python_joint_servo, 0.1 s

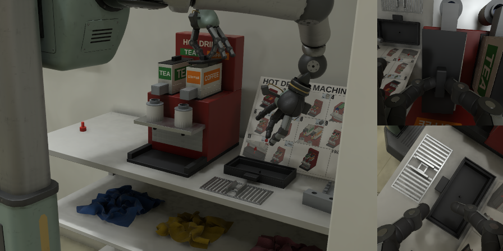R joints 83 49 -105 72 -72 26 72, 524 -324 151, -21 36 -91, 75 65 8, 28, tips 0 -24 144, 23 102 129, 0 22 146, -23 103 129. L joints 112 -1 -116 64 -70 36 72, 605 -34 349, -5 -11 -99, -8 99 -10, 7, tips 0 14 144, 23 -79 145, 0 -11 146, -23 -86 142. Torso joints 844. Base. Camera -630 -861 576, 77 56 -30, 59 -81 2
right.servo_j([1.454, 0.851, -1.836, 1.262, -1.261, 0.451, 1.256])
right.gripper.move(0.028)
right.move_thumb(0.000, -0.024, 0.144)
right.move_index(0.023, 0.102, 0.129)
right.move_middle(0.000, 0.022, 0.146)
right.move_ring(-0.023, 0.103, 0.129)
left.servo_j([1.949, -0.017, -2.031, 1.124, -1.217, 0.628, 1.251])
left.gripper.move(0.007)
left.move_thumb(0.000, 0.014, 0.144)
left.move_index(0.023, -0.079, 0.145)
left.move_middle(0.000, -0.011, 0.146)
left.move_ring(-0.023, -0.086, 0.142)
torso.move(0.844)
base.move(0.000, 0.000, 0.000)

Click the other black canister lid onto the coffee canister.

right.servo_j([1.453, 0.853, -1.836, 1.262, -1.260, 0.452, 1.252])
right.gripper.move(0.029)
right.move_ring(-0.023, 0.102, 0.129)
left.servo_j([1.930, -0.005, -2.026, 1.116, -1.206, 0.643, 1.241])
left.gripper.move(0.000)
left.move_thumb(0.000, -0.010, 0.131)
left.move_middle(0.000, 0.024, 0.123)
left.move_ring(-0.023, -0.087, 0.141)
